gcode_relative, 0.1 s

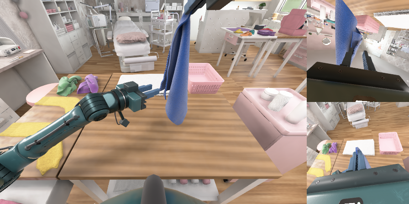R 496 -92 1263, 84 22 -50, 26 -97 0, 3. L 494 4 1020, 65 -74 -17, 75 66 -2, 30. Base. Head 0 40. Camera 114 0 1279, 77 0 -64, 0 -100 0

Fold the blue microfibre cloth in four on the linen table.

T1 G91 G1 X0.0 Y0.0 Z0.0 A0.0 B0.0 C0.0 S0.0
